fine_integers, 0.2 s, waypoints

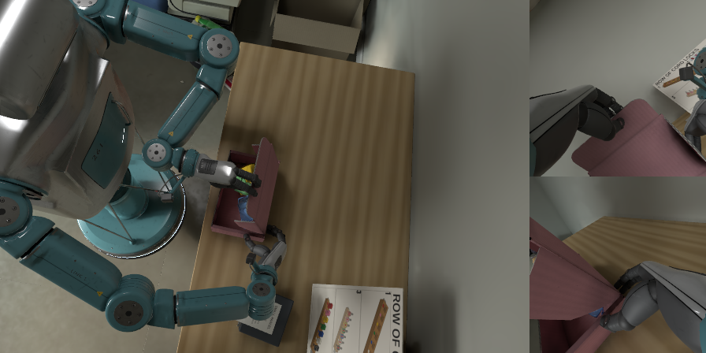R 564 -118 868, -58 55 -60, 80 52 -30, 56, tips 14 11 124, 21 82 125, 4 82 125. L 516 -50 1048, 77 -1 -64, -64 0 -77, 0, tips 16 -50 119, 26 -59 126, 4 -60 125. Base. Camera 532 -299 1919, 1 31 -95, 98 21 8
56445,-11762,86834,-12039,-18691,-2094,5579,1411,1149,12430,2129,8228,12502,411,8228,12499,51583,-5011,104759,-17022,17075,-8049,0,1642,-5016,11854,2583,-5934,12579,411,-6033,12469,0,0,0

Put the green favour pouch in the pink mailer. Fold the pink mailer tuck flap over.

56586,-11750,86694,-12031,-18676,-2096,5500,1377,1213,12431,2124,8203,12503,415,8194,12499,51598,-5061,102165,-16053,16197,-9005,0,1833,-6449,11118,1986,-3720,11586,457,-4931,11990,19,0,-3
